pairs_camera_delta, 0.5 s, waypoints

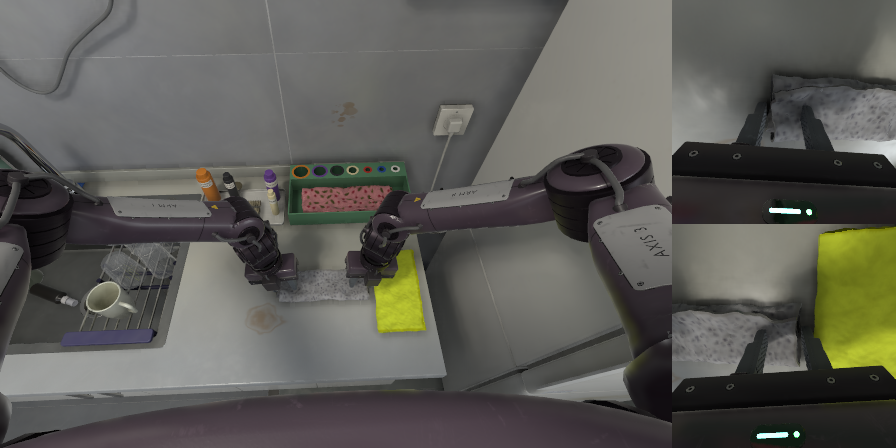R 65 146 808, -15 56 81, 99 4 16, 39. L -130 154 803, 15 55 82, 99 -13 -9, 39. Base. Camera 768, 0 -56 -83

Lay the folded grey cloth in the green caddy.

R: position x=-10 y=+1 z=+0 rotation rx=-0.1 ry=-0.7 rz=+0.4 grip=-11 | L: position x=+8 y=+0 z=+1 rotation rx=-0.1 ry=+0.9 rz=-0.7 grip=-8 | base forward=+0 left=+0 turn_left=+0.0
